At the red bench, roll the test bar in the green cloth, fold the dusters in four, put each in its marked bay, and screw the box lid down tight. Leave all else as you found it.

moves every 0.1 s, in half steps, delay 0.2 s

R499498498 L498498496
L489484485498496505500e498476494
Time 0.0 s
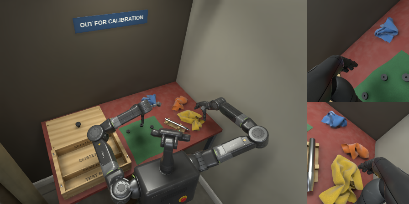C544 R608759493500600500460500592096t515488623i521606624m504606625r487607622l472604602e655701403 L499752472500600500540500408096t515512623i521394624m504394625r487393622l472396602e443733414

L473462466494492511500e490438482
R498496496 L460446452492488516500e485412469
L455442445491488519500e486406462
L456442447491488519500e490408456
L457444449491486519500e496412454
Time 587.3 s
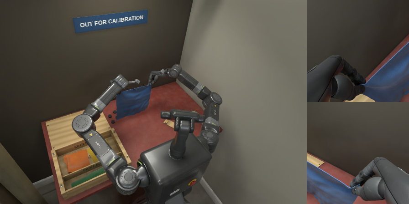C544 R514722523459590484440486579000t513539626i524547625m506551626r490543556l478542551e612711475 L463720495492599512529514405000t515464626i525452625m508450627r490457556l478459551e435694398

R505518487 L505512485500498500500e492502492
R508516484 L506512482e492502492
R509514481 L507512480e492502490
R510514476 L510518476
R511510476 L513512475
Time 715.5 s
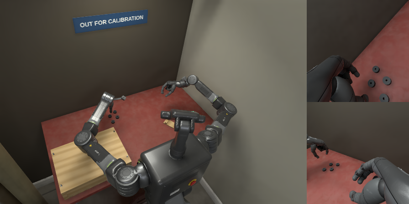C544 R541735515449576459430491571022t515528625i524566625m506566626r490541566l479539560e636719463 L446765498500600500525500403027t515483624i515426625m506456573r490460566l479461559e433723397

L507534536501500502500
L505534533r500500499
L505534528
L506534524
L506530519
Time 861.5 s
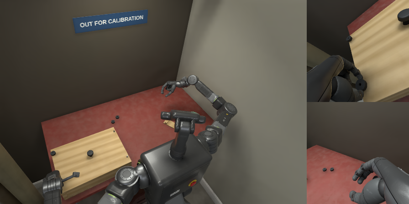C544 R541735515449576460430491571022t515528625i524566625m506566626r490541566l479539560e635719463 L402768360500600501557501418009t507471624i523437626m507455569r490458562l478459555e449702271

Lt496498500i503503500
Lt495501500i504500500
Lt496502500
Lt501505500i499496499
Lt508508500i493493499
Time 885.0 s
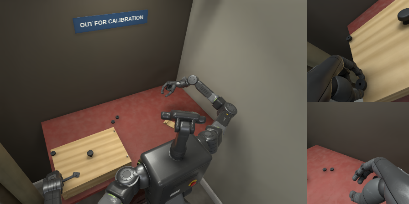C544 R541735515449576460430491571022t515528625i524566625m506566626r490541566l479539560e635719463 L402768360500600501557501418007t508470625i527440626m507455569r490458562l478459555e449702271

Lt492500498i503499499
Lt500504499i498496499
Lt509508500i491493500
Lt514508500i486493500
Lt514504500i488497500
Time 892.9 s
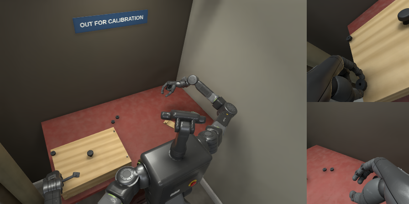C544 R541735515449576460430491571022t515528625i524566625m506566626r490541566l479539560e635719463 L402768360500600501557501418007t508470626i527439626m507455569r490458562l478459555e449702271

Lt495502499i501497500
Lt504506500i494493500
Lt512508500i487492500
Lt515507500i486494500
Lt498499500i501501500
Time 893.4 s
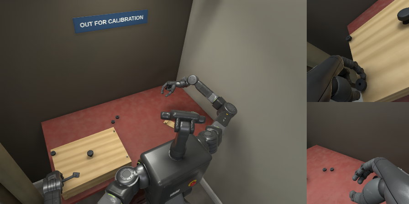C544 R541735515449576460430491571022t515528625i524566625m506566626r490541566l479539560e635719463 L402768360500600501557500418010t500471624i530437625m507455569r490458562l478459555e449702271

Lt502500500i498499500m499501504r500500502l500500501
Lt504500500i497498500m499501505l501502503
Lt508495500i493497500r500502504l501502504
Lt504493500i496502500m500500502
Lt501497500i498504500
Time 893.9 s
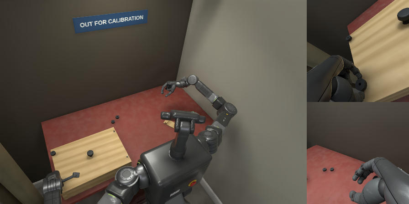C544 R541735515449576460430491571022t515528625i524566625m506566626r490541566l479539560e635719463 L402768360500600501557501418016t511475625i519432625m506456572r490458563l478460557e449702271

L499500503t501500500i500505500
Li500505500
Lt501496499i500502499
Lt501490498i500505499m500500499r500499498l500499499
Lm500500497r500500497l500500497
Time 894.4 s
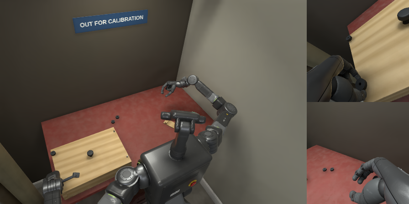C544 R541735514449576460430491571022t515528625i524566625m506566626r490541566l479539560e635719463 L402768359500600501557501418014t515474625i515434626m506456574r490460566l479461560e449702271

hold
Lt501490498i501506498m500500497r500500497l501500497
Lm500500497r500500497
Li501507498m500500497l501499498
Lt501489497m500500497r500500497l500500498
Lt501488497i501508498m500500497l500500498
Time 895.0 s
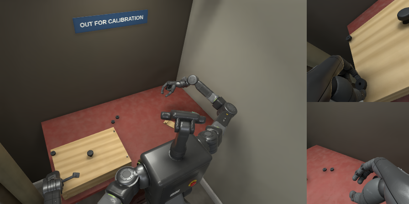C544 R541735514449576460430491571022t515528625i524566625m506566626r490541566l479539560e635719463 L402768359500600501557501418012t514473625i515435625m506456570r491460561l479461555e449702271

Lt502487497i502510498m500500497r499500497l500500498
Lt502487496i502510497m500500497r499499498l500499498
Lm500500497
Lt502487497m500499498r500499499l500499499
hold
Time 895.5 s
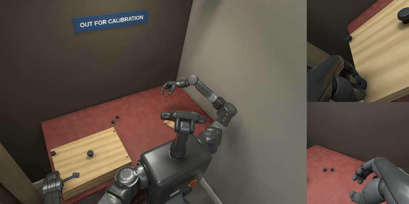C544 R541735514449576460430491571022t515528625i524566625m506566626r490541566l479539560e635719463 L402768359500600501557501418011t514472624i516435625m507456564r490459558l479460552e449702271

Lm500499499r500499499l500499499
hold
hold
Lr500499499
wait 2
Lt501491498i501509498m500500501r500500501l500500501
Lt500502500i500498500m500500502r500501502
Lt500505500i500495500m500500503r500501503l500501502
Ll501501502
Lt501502500i499497500m500500502r500500502
Lt502501500m500500502r500500502l501500502
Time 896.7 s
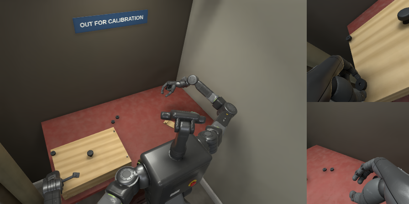C544 R541735514449576460430491571022t515528625i524566625m506566626r490541566l479539560e635719463 L402768360500600501557501418017t514476625i516432625m507455565r490459558l478459553e449702271

hold
Lt501496500i500504500m500500502
Lt500489498i501511498r500500501l500500501
Lt500484497i502516497
Lt497485497i502514497
Lm500500501
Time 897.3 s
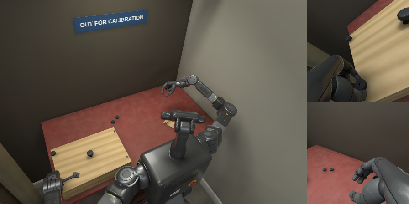C544 R541735514449576460430491571022t515528625i524566625m506566626r490541566l479539560e635719463 L402768360500600501557501418013t516474624i515435625m507455568r490459561l479459555e449702271

Lt496485497i503513496
Li504514496r500501501
Lt496484497i506514496
Lt495482497i505515496
Lt496483497i504516495
Lt498483497i502517495l500500501
Lt499482497
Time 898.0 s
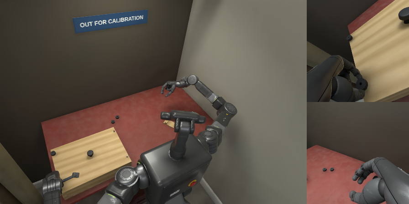C544 R541735514449576460430491571022t515528625i524566625m506566626r490541566l479539560e635719463 L402768359500600501557501418010t510470625i521436626m507455569r490460562l478459556e449702271

Lt493495499i504504500
Lt490497499i504501500
Lt491499498i505500499
Lt498502499i501497499
L500498500t506507500i494493500
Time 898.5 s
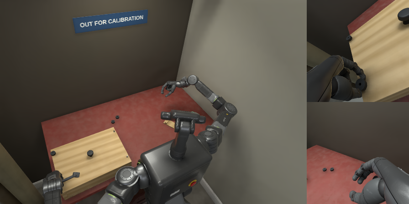C544 R541735515449576460430491571022t515528625i524566625m506566626r490541566l479539560e635719463 L402768360500600501557501418006t501468625i530440626m507455569r490460562l478459556e449702271

Lt514509500i487491500
Lt516507500i484494500
Lt511502500i489499500
L499498503t506494499i496507499
Lt502487497i501514497
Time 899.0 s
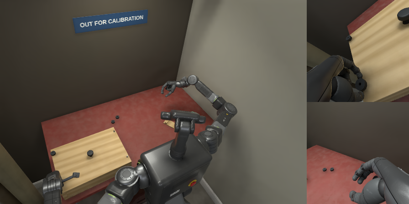C544 R541735515449576460430491571022t515528625i524566625m506566626r490541566l479539560e635719463 L402768359500600501557501418017t510475625i520431625m507455569r490460562l478459556e449702271

Lt501484497i502515497
Lt498486497i502513497
Lt497486497
Lt497485497i504513496
Lt497484497i505514496
Lt496483497i505515496
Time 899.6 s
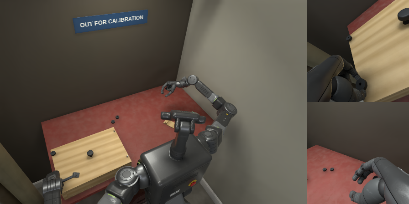C544 R541735514449576460430491571022t515528625i524566625m506566626r490541566l479539560e635719463 L402768359500600501557501418012t514473625i515436625m507455569r490460562l478459556e449702271

Lt497483497i505515496
Lt497483497i503516495
Lt498482497i501517495
L501500502
Lt492497499i504502500
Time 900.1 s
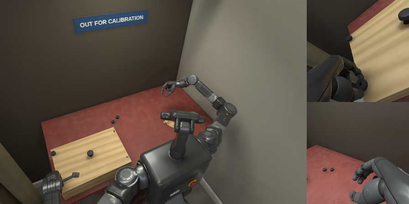C544 R541735514449576460430491571022t515528625i524566625m506566626r490541566l479539560e635719463 L402768359500600501557501418008t508470626i526438625m507455569r490460562l478459556e449702271

Lt490499498i505499499
Lt492500499i503498500
Lt501505500i497494500
Lt510508500i489492500
Lt516508500i484493500
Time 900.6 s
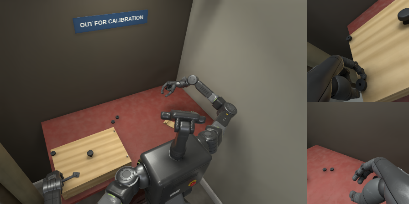C544 R541735515449576460430491571022t515528625i524566625m506566626r490541566l479539560e635719463 L402768360500600501557500418005t498468625i532440625m507455569r490460562l478459556e449702271

Lt514504499i487497500
Lt509497499i494504499
Lt504489498i500511498
Lt502485497i502515497
Lt498486497i502514497
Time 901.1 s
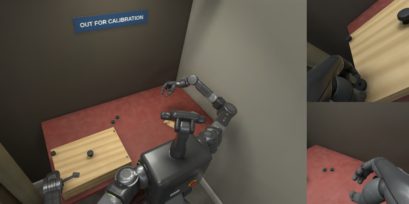C544 R541735515449576460430491571022t515528625i524566625m506566626r490541566l479539560e635719463 L402768360500600501557501418016t515475624i515432625m507455569r490460562l478459556e449702271

Lt497486497
Li503514496
Lt497485497i504514496
Lt496483497i505514496
Lt496483497i505515495
Lt497483497i503516495
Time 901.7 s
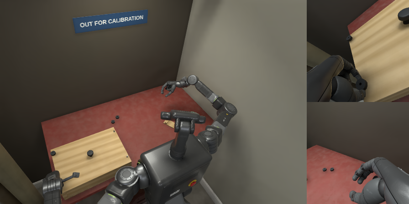C544 R541735514449576460430491571022t515528625i524566625m506566626r490541566l479539560e635719463 L402768359500600501557501418011t512472625i518436625m507455569r490460562l478459556e449702271

Lt498483497i501517495
Lt499482498
Lt492496499i504503500
Lt491498499i505501500
Lt492499498i505499499
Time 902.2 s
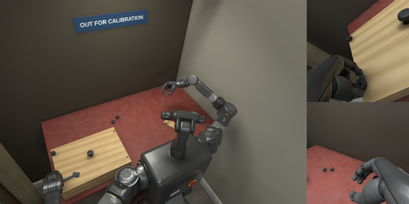C544 R541735515449576460430491571022t515528625i524566625m506566626r490541566l479539560e635719463 L402768360500600501557501418006t506469626i528440625m507455569r490460562l478459556e449702271

Lt499503499i500496499
Lt507507500i492492500
Lt514509500i486492500
Lt516507500i485495500
Lt511501499i491501499
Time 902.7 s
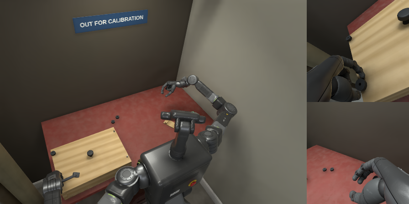C544 R541735515449576460430491571022t515528625i524566625m506566626r490541566l479539560e635719463 L402768360500600501557501418012t503472625i527434625m507455569r490460562l478459556e449702271

Lt505492499i497508499
Lt501485497i501514497
Lt498485497i502515497
Lt497486497
Lt497486497i503513497
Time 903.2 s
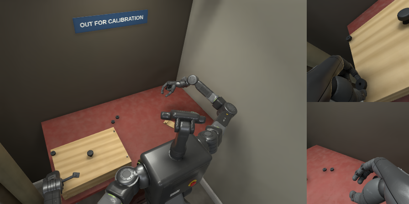C544 R541735514449576460430491571022t515528625i524566625m506566626r490541566l479539560e635719463 L402768359500600501557501418012t515473625i515436625m507455569r490460562l478459556e449702271

Lt497485497i504514496
Lt496484497i505514496
Lt495483497i504515496
Lt497483497i504516496
Lt498483497i503517495
Lt499482497
Lt492495499i503504499
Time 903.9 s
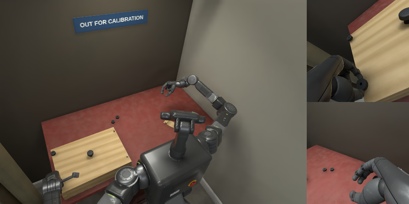C544 R541735514449576460430491571022t515528625i524566625m506566626r490541566l479539560e635719463 L402768359500600501557501418009t509470625i523437626m507455569r490460562l478459556e449702271

Lt491497499i503501500
Lt491499499i504500500
Lt497502499i502498500
Lt504506500i495494500
Lt512509500i488492500
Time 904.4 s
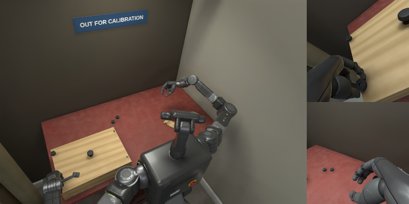C544 R541735515449576460430491571022t515528625i524566625m506566626r490541566l479539560e635719463 L402768360500600501557500418005t498467625i531440625m507455569r490460562l478459556e449702271

Lt516508500i484493500
Lt513503499i488498499
Lt507495499i495505499
Lt503488498i500512498
Lt501484497i502515497
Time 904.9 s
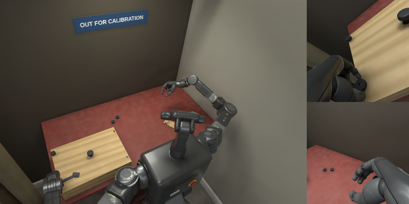C544 R541735515449576460430491571022t515528625i524566625m506566626r490541566l479539560e635719463 L402768360500600501557501418017t513476625i516431625m507455569r490460562l478459556e449702271

Lt498486497i502514497m500500501
Li503513496
Lt497486497i504514496
Lt497484497i505514496
L501498502t496483497i505514496
Lt497483497i504515495
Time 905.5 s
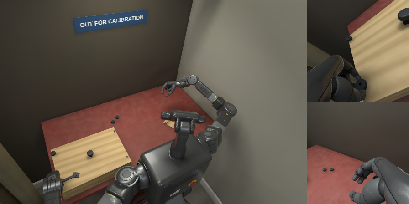C544 R541735514449576460430491571022t515528625i524566625m506566626r490541566l479539560e635719463 L402768359500600501557501418012t514473625i516436625m507455570r490460562l478459556e449702271

Lt497483497i503516495
Lt498483497i501517495
Lt500483497
Lt492496499i503503500
Lt490499499i505500500
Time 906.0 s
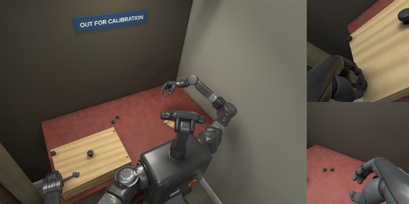C544 R541735514449576460430491571022t515528625i524566625m506566626r490541566l479539560e635719463 L402768359500600501557501418007t507469626i527439625m507455570r490460562l478459556e449702271

Li504499500
Lt500504499i498496499
Lt509508500i491492500
Lt515509500i485492500
Lt515506500i486495500
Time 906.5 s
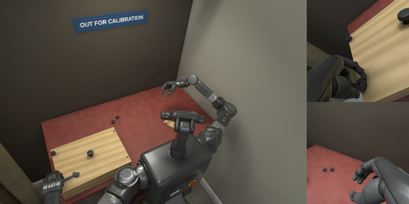C544 R541735515449576460430491571022t515528625i524566625m506566626r490541566l479539560e635719463 L402768360500600501557501418006t498468625i531439625m507455570r490460562l478459556e449702271

Lt510499499i492502499
Lt504490498i498510498
Lt502485497i502515497
Lt498485497i502514497
Lt497486497
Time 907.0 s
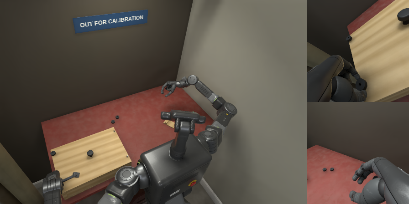C544 R541735515449576460430491571022t515528625i524566625m506566626r490541566l479539560e635719463 L402768359500600501557501418014t515474624i515434624m507455570r490460562l478459556e449702271

Li503514496
Lt497485497i505514496
Lt496484497
Lt495483497i505515496
Lt497483497i504516495
Lt498483497i503517495
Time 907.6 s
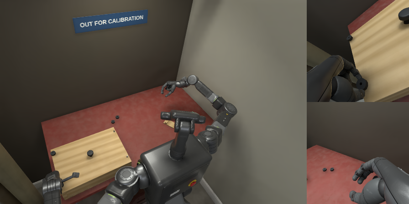C544 R541735514449576460430491571022t515528625i524566625m506566626r490541566l479539560e635719463 L402768359500600501557501418010t510470625i520436625m507455570r490460562l478459556e450702271

Lt499483497i500517495
Lt502487499i499513497
Lt498492499i500507498
Lt492497498i503501499
Lt490499498i503499499
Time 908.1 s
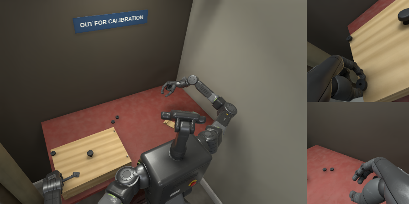C544 R541735515449576460430491571022t515528625i524566625m506566626r490541566l479539560e635719463 L402767359500600501557501418006t506469626i529440625m507455570r490460562l478459556e450702271

Lt496503499i500496500
Lt505507500i493493500
Lt513509500i487492500
Lt514507500i486494500
Lt499499500i501500500
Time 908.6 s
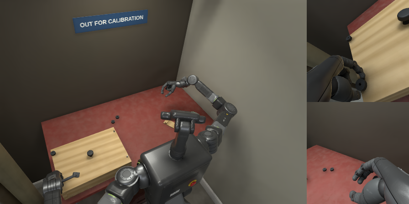C544 R541735515449576460430491571022t515528625i524566625m506566626r490541566l479539560e635719463 L402768360500600501557501418011t502472625i527435625m507455570r490460562l478459556e449702271

Lt504500500i498499501m500501504r500500502l500500501
Lt505501499i497499500l500500502
Lt507501499i493499500r500500502
Lt503503499i496497500r500500502
L499500503l501501502
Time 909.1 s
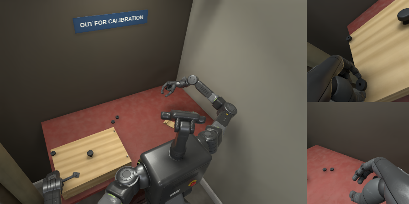C544 R541735515449576460430491571022t515528625i524566625m506566626r490541566l479539560e635719463 L402768360500600501557501418017t514476625i518431625m507456573r490460564l478460558e449702271

hold
L500502500t500501500l500501500
L500502500l500501500
hold
L499500503
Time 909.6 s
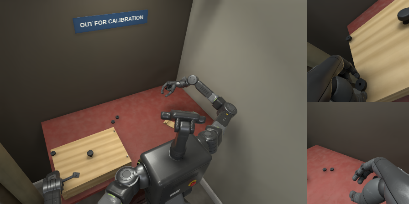C544 R541735515449576460430491571022t515528625i524566625m506566626r490541566l479539560e635719463 L402768359500600501557501418021t515478624i515428626m507456574r490460566l479461559e449702271

hold
hold
L501502502
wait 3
L498502501
hold
L499500503
hold
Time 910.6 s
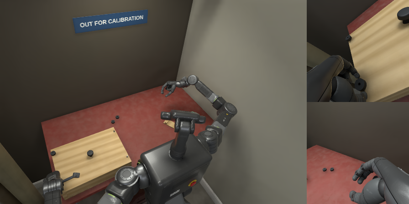C544 R541735515449576460430491571022t515528625i524566625m506566626r490541566l479539560e635719463 L402769360500600501557501418021t515478624i515428625m507456574r490460566l479461560e449702271

L500500500
L500500500
Li500499500
hold
Li500501500
Lt500496500i500505500
hold
L498502501t500496500i500506500
Lt500497500i500506500
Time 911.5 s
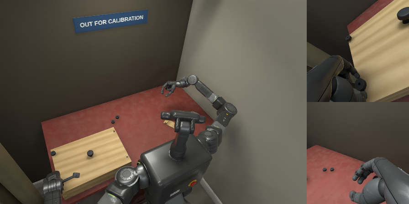C544 R541735515449576460430491571022t515528625i524566625m506566626r490541566l479539560e635719463 L402769360500600501557501418018t515476624i515429626m507456574r490460566l479461560e449702271

Lt500501500i500506500
Li501507499
Li501508499
Li501505499
Lt500495499i501506498
Lt501490498i502510497m499500497r500500497l500499498
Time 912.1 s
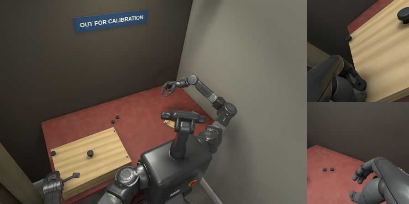C544 R541735515449576460430491571022t515528625i524566625m506566626r490541566l479539560e635719463 L402769360500600501557501418015t515476624i515436626m507456574r490460566l479461560e449702271

Lt501486497i502514496l501500497
Lm500500497r500500497l501500497
L501504502m500500497r500500497l501499497
Lm500500497r500500497l501500497
L500502500m500500497r500500497l500500498
Lm500500497r500500497l500500498
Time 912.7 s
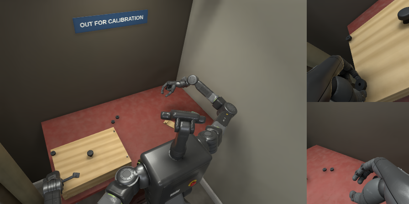C544 R541735515449576460430491571022t515528625i524566625m506566626r490541566l479539560e635719463 L402769360500600501557501418013t515475624i515438625m506456570r490460562l479461556e449702271

hold
Lm500500497r499499498l500499498
hold
Lm500500497
L500502500498504501500m500499498r500499499l500499499
L500504500498516501500
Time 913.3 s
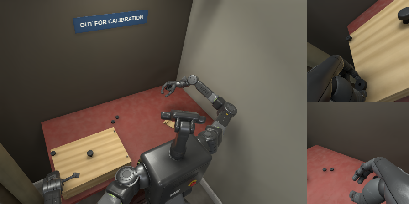C544 R541735515449576460430491571022t515528625i524566625m506566626r490541566l479539560e635719463 L402769360500600501557501418013t515475624i515438625m506456565r490459558l479460552e449702271

L500502500499528498500
L503502501499532498500r500499499
L501504502499532498500
L501504502500534500500
L503502501500534500500
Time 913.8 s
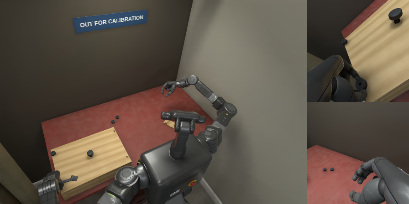C544 R541735515449576460430491571022t515528625i524566625m506566626r490541566l479539560e635719463 L402769360500600501543501410013t517474624i515437626m506455563r490458557l478459551e448701272

L503502503497534499500t497489498r500499499
L501502502497534499500
L501502502499534498500
L503504501499534498500
L503502501500536500500
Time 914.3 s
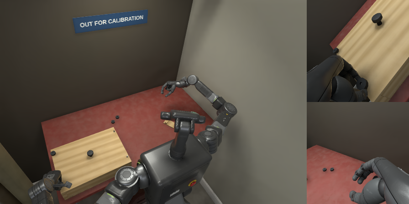C544 R541735515449576460430491571022t515528625i524566625m506566626r490541566l479539560e635719463 L401769360500600501516501401012t518473624i515437626m506455563r490457556l478459551e446704273

L501502502500536500500t494490497
L499502503498534501500
L501502502498534501500
L503504501499534498500
L503502501499534498500t501491498i503514496
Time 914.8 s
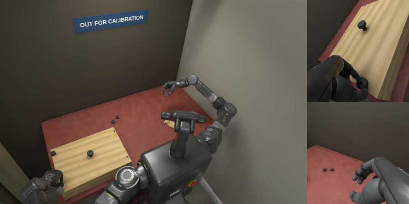C544 R541735515449576460430491571022t515528625i524566625m506566626r490541566l479539560e635719463 L401769360500600501487501401012t517473624i515438626m506455563r490457556l478459551e441707276

L503502501497534499500
L502502499497530499500i502513496
L504502498499518498500
Lt503492498
L505502496498502501500
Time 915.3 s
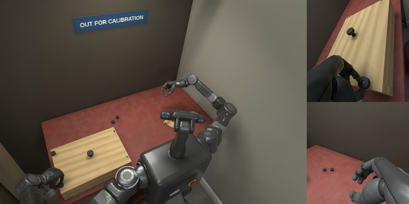C544 R541735515449576460430491571022t515528625i524566625m506566626r490541566l479539560e635719463 L400769361500600501460501408005t513468623i516441625m506455563r490457556l478459551e435708282

hold
hold
L504502494499502498500
L503502497499522498500
L502504499498548501500
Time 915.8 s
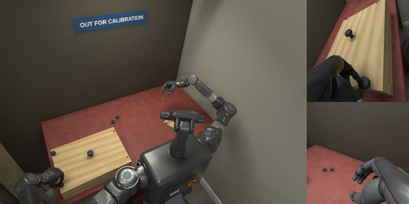C544 R541735515449576460430491571022t515528625i524566625m506566626r490541566l479539560e635719463 L400769361500600501457501410004t513467623i516442625m506455563r490457556l478459551e435708282

L503502501498568501500
L503502501498574501500t501493498i502512496
L503504501497578499500
L503502501497582499500t500495499
L504502498498584501500t502496499
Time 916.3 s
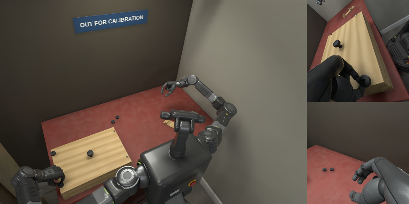C544 R541735515449576460430491571022t515528625i524566625m506566626r490541566l479539560e635719463 L400769363500600501424501435000t515464622i516444624m506455563r490457556l478459551e427709291

L503502497498584501500i501509497
L503502497498584501500
L503504497498582501500
L498498494500474500500t500497499i501508497
hold
